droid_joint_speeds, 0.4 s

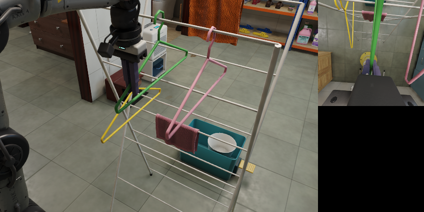R joints 3 6 -5 97 0 77 -3, 363 -19 1140, 10 0 -100, 0 -100 0, 7. Camera -97 -366 1498, 70 41 -58, 52 -86 3

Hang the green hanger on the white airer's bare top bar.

[0.00, -0.01, 0.03, 0.06, -0.01, -0.06, 0.01, 0.99]
